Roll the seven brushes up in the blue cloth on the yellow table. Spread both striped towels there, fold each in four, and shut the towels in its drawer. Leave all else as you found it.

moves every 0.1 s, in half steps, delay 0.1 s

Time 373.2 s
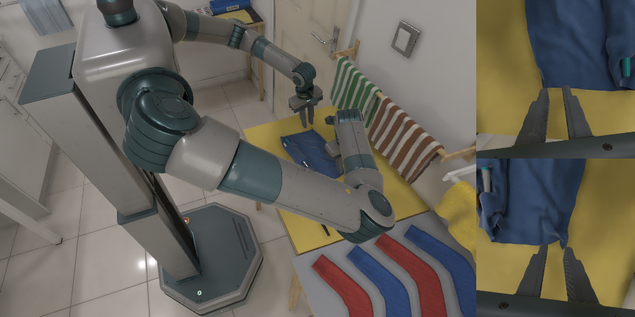C550 R582708400517598506594482530029e552630314 L558708463516599505409517463022e486625516

R438468477496494513504 L438468471496500513503e500486508
R435476478496494513500 L436474468496500513500
R434480478496496513503 L435480468496500513494
R434486478497496511500 L437486466496500513500
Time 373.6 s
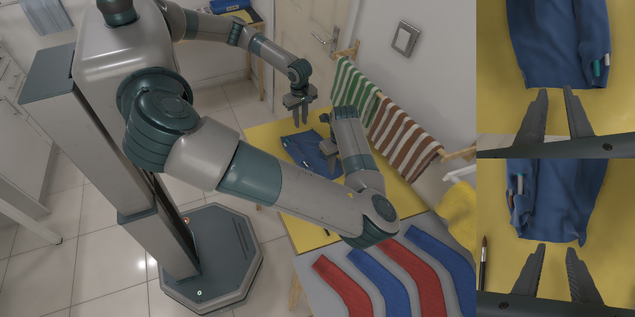C550 R573703396510599504594489533036e553628311 L549703458510599503408510463025e485623518

R435490478495496511503 L438490469497500511495
R439496482495496511500 L444494471497500511500
R444500483495496511500 L448498472497500510500
R452504487497498510500 L456504474497500510500
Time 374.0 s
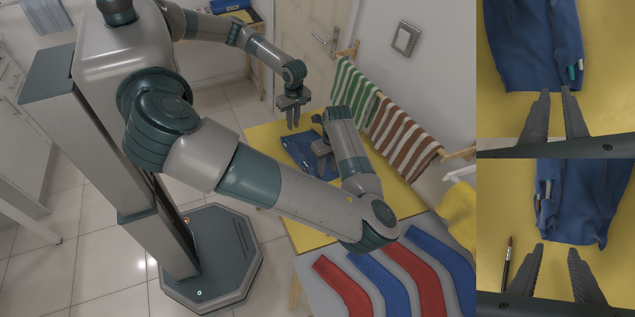C550 R563702393504600501593495535039e552629308 L540702454504600501407504463018e484624518

R461506492498498508500 L463508478498502508500
R473506494 L476508484498500506503
R484504497499498504504
L493502496499500502496
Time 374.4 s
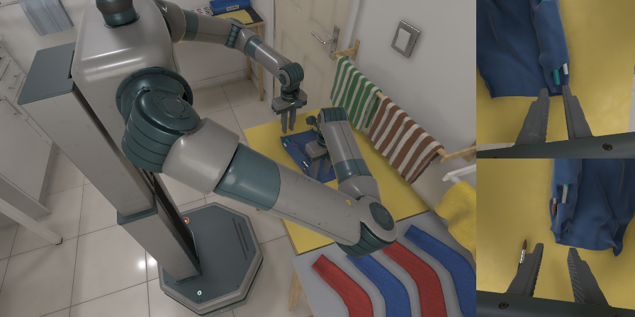C550 R557703392501600500593499536042e551630307 L535703450500600499407500463021e483625518

R496500499500500500497
hold
hold
R498498499500500500500
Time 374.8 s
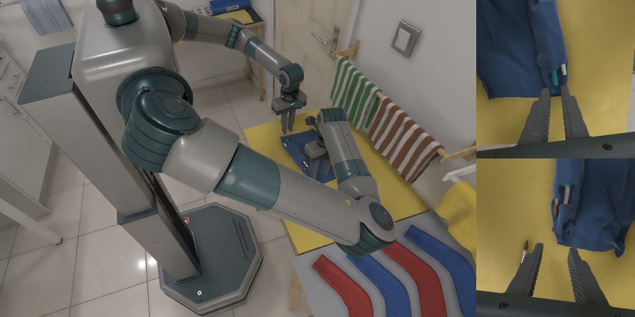C550 R557703392500600500593500537040e551630307 L535703450500600499407499463018e483626517

hold
R498498499
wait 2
R498506501500500500492 L498504499
R496514505500500500479 L498514499502500501503
R493526510500498500500 L498524499
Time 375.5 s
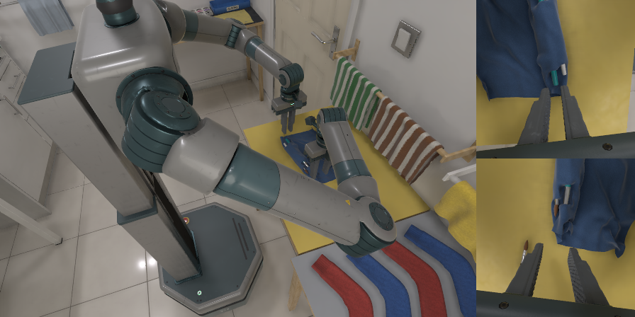C550 R557703392500600500593500537032e551630307 L535703450500600499407499463018e483626517

R492532512500498500488 L500532500502498499495
R492538514 L500536500
R491540516500498500495 L501536498
R491542516 L501532498
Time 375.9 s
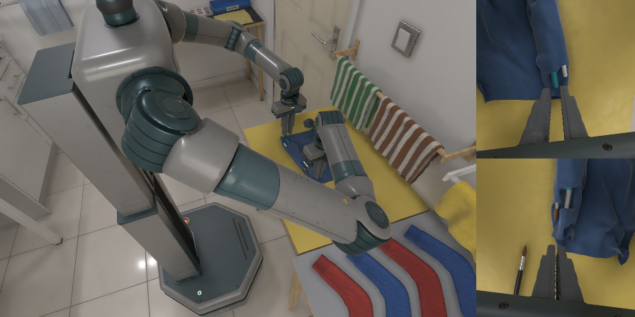C550 R556708394500600500593500537004e550633309 L535708450500600500407500462016e483628516

R492542514500498500500 L501528498
R495536511 L500518500
R496530507
R497518503
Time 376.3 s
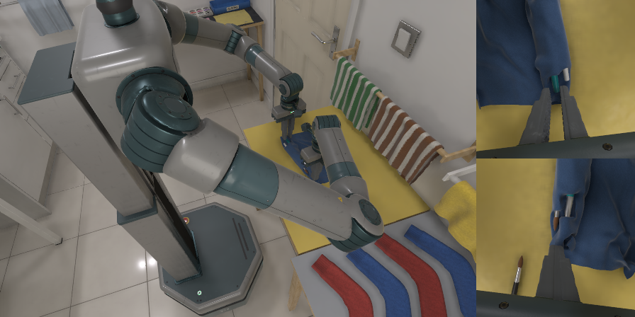C550 R555715396499600500592501538000e548636312 L535713450500600500407500462016e482630515

hold
L498498499500498500500
R498500499
hold
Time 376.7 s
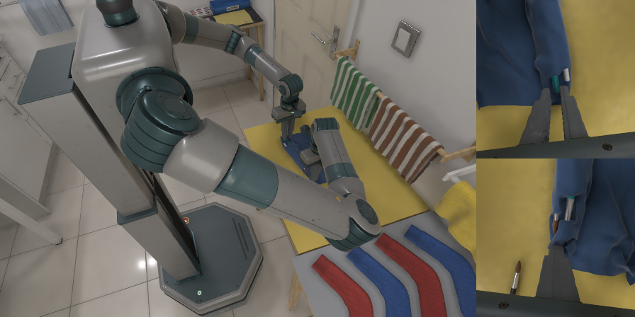C550 R555717397500600500592500538000e547637313 L535713450500600500407500462016e482630515

hold
hold
hold
R498500499
R498502499
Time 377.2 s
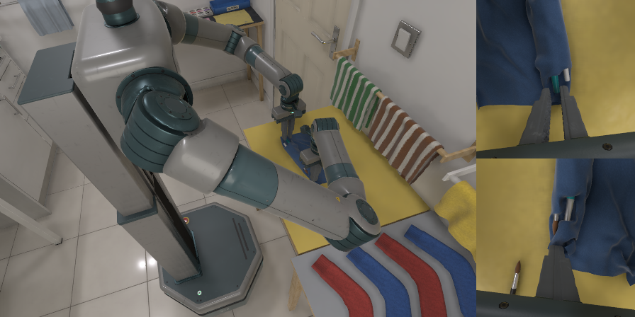C550 R555717397500600500592500538000e547637313 L535713450500600500408500461016e482630515

R498504499
R499504498
R499504498
R499504498
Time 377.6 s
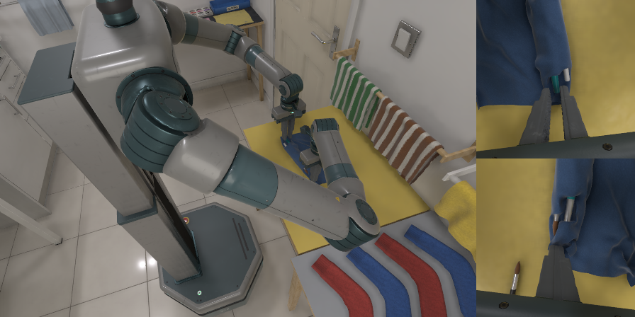C550 R555718397500600500592500538000e547637313 L535713450500600500408500461016e482630515

R498506499
hold
hold
hold
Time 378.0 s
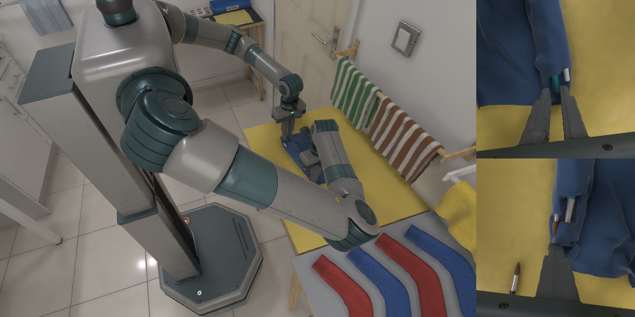C550 R555719397500600500592500538000e547638313 L535713450500600500408500461016e482630515

hold
R499500498
R499502498 L498500499
L498502499
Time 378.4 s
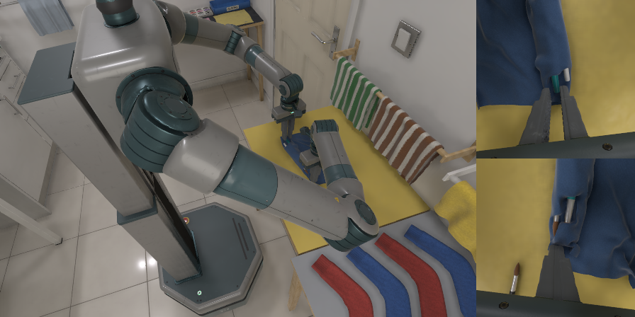C550 R555719397500600500592500538000e547638313 L535713450500600500408500461016e482630515

L498504499
R500500500 L498504499
R500502500 L498506499
L498506499
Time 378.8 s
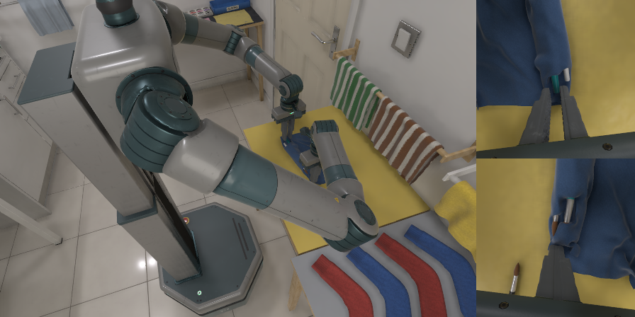C550 R555719397500600500592500538000e547638313 L535714450500600500408500461016e482630515

L499508498
L499508498
R498502499 L499508498
L498506499
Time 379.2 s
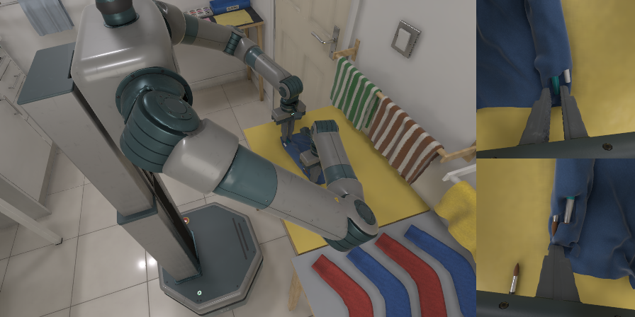C550 R555719397500600500592500538000e547638313 L535715450500600500408500461016e482631514

hold
hold
hold
hold
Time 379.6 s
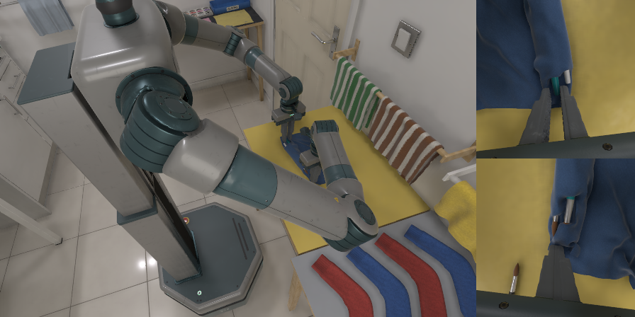C550 R555719397500600500592500538000e547638313 L535716450500600500408500461016e482632514

hold
hold
hold
hold
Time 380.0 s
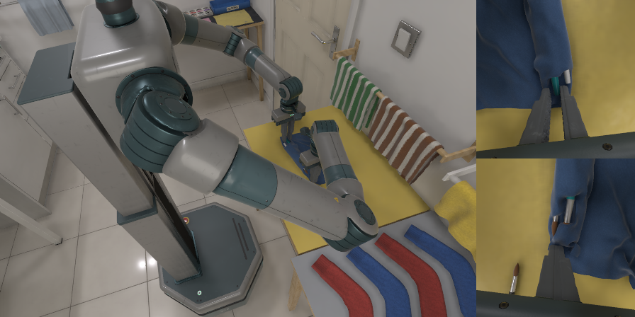C550 R555719397500600500592500538000e547638313 L535716450500600500408500461016e482632514

hold
hold
hold
hold
hold
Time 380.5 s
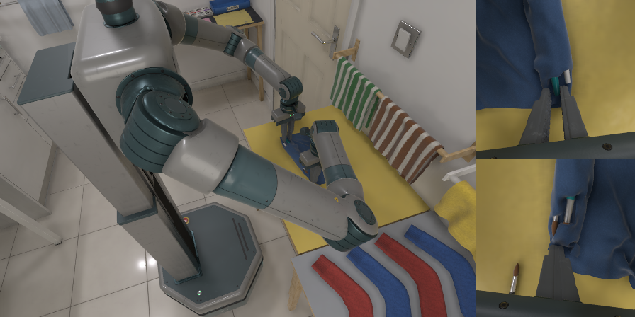C550 R555719397500600500592500538000e547638313 L535716450500600500408500461016e482632514

hold
hold
hold
hold
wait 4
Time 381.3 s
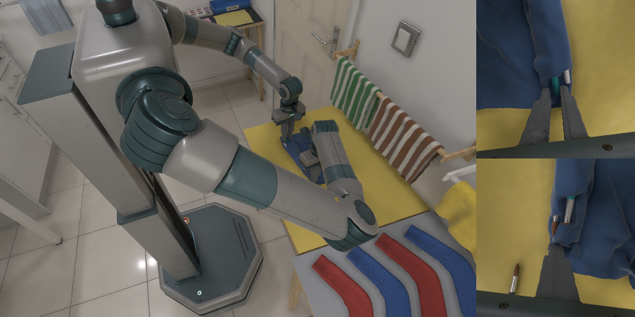C550 R555719397500600500592500538000e547638313 L535716450500600500408500461016e482632514

hold
hold
hold
hold
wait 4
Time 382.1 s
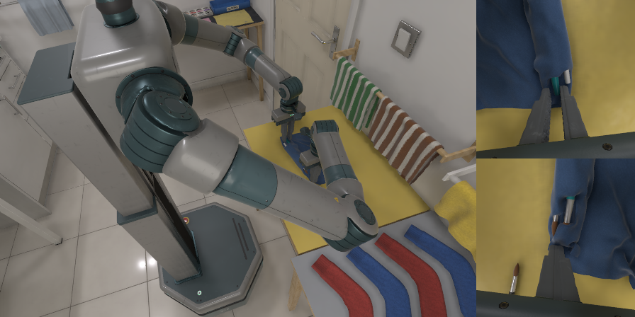C550 R555719397500600500592500538000e547638313 L535716450500600500408500461016e482632514

hold
hold
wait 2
L500500500
L500502500500500500494
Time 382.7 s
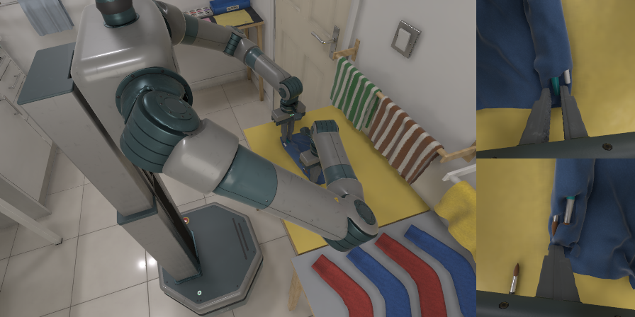C550 R555719397500600500592500538000e547638313 L535716450500600500408500461016e482632514

hold
hold
L498498499500500500497
hold
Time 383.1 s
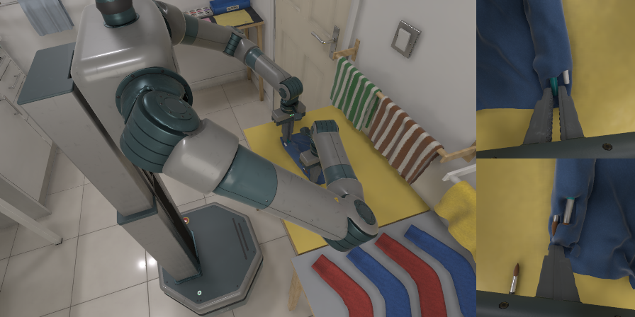C550 R555719397500600500592500538000e547638313 L535717450500600500408500461009e482632514

L498498499500500500497
hold
hold
hold
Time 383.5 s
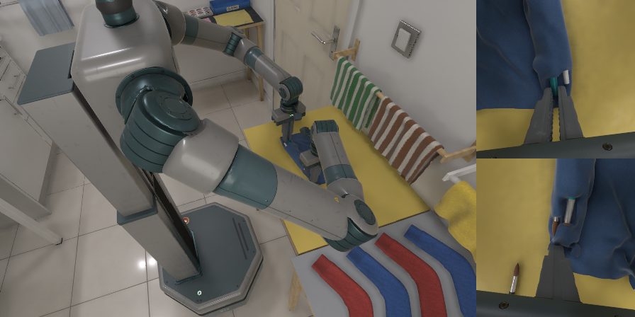C550 R555719397500600500592500538000e547638313 L535716450500600500408500461009e482632514

hold
hold
hold
hold
hold
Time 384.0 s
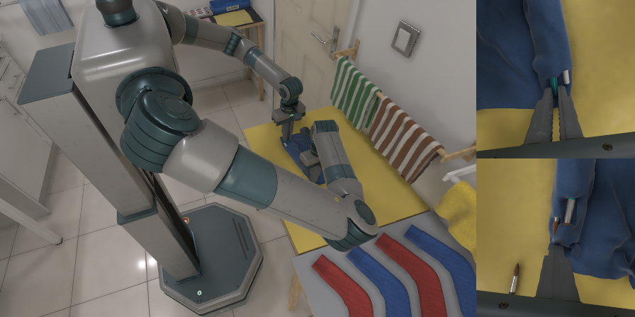C550 R555719397500600500592500538000e547638313 L535716450500600500408500461009e482632514

hold
hold
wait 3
L498498501
L496496505
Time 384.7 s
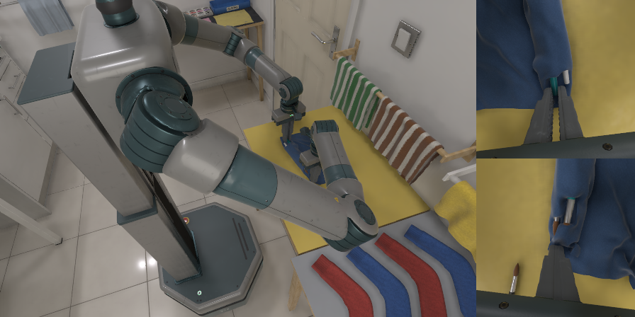C550 R555719397500600500592500538000e547638313 L535716450500600500408500461009e482632514

L495496509
L495494511
L495496511
L495494511
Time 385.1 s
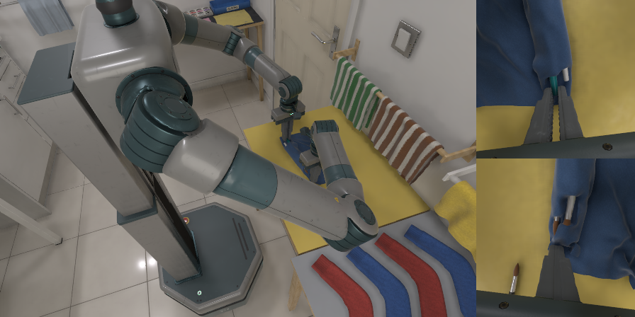C550 R555719397500600500592500538000e547638313 L535716452500600500408500461009e481631515

L493496508
L493494508
L493496510
L494496513
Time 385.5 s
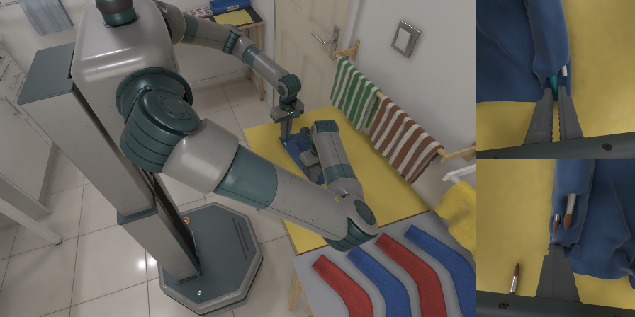C550 R555719397500600500592500538000e547638313 L534716453500600500408500461009e480631516

L494498513
L494498513
L492498512
L492498512
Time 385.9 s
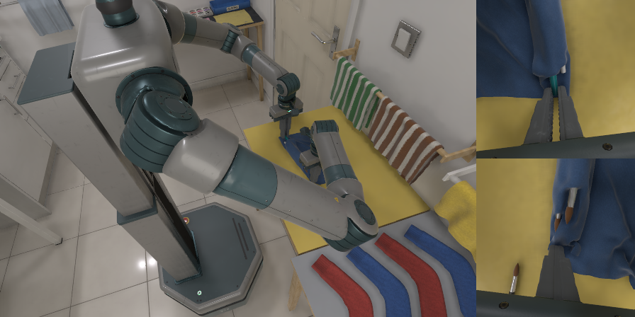C550 R555719397500600500592500538000e547638313 L533715455500600500408500461009e479630517

L492498512
L494498513
L493498515
L493498515
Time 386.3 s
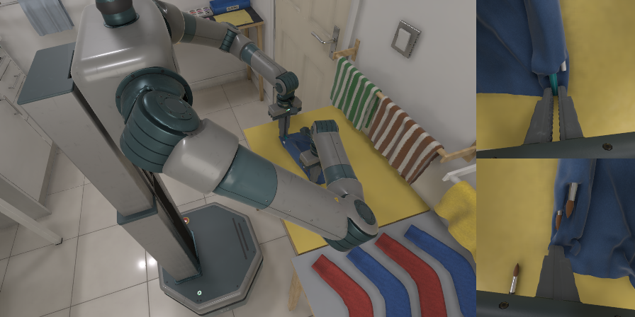C550 R555719397500600500592500538000e547638313 L532715457500600500408500461009e477630519

L491498516
R499504496 L491496516
L491496516
R499502496 L493498515
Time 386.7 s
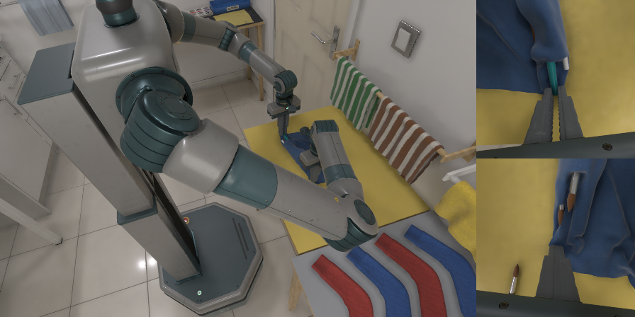C550 R555719397500600500592500538000e547638313 L531715460500600500408500461009e475629520

L494498513
L494498513
R499504496 L492496512
L492496512
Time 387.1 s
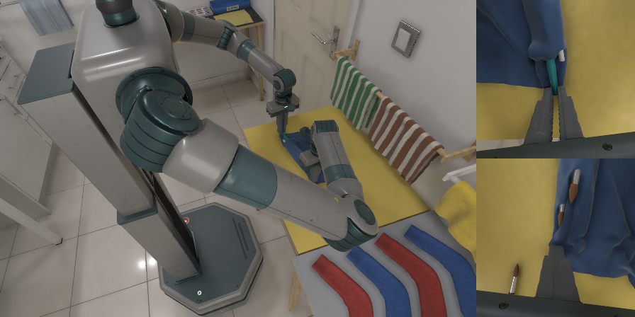C550 R555719397500600500592500538000e547638313 L530715462500600500408500461009e474628522

R499502498 L492498512
L494498513
L494498513
R499504496 L494498513
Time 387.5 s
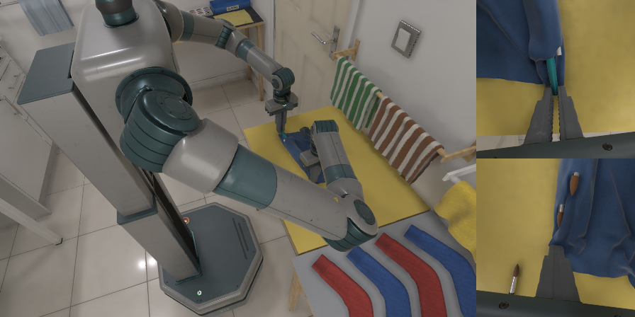C550 R555719397500600500592500538000e547638313 L529715464500600500408500461009e472628523

L494498513
R499502496 L492498512
hold
hold
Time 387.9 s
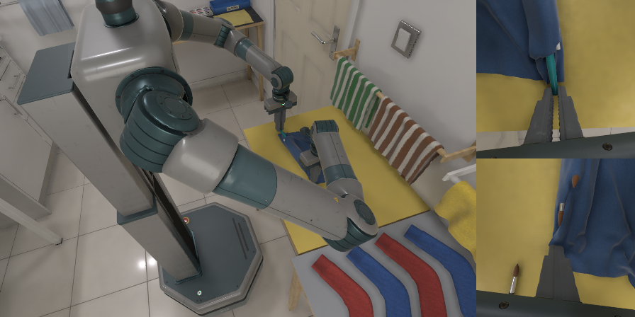C550 R555719397500600500592500538000e547638313 L529715466500600500408500461009e471627524

hold
hold
hold
hold
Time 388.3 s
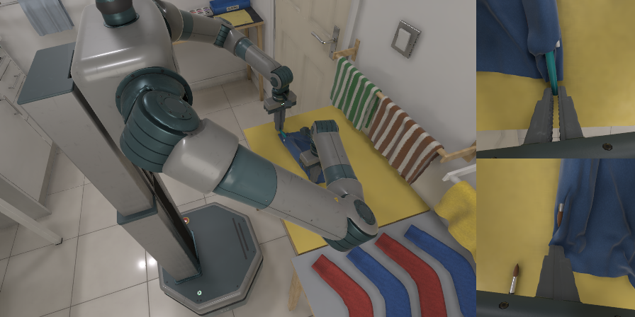C550 R555719397500600500592500538000e547638313 L528715466500600500408500461009e470627525

hold
hold
R499504498
hold
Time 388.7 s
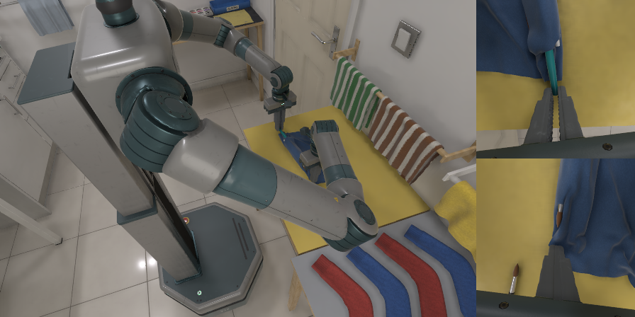C550 R555719397500600500592500538000e547638313 L528715466500600500408500461009e470627525

R499502498
hold
L500498500
Le506494502
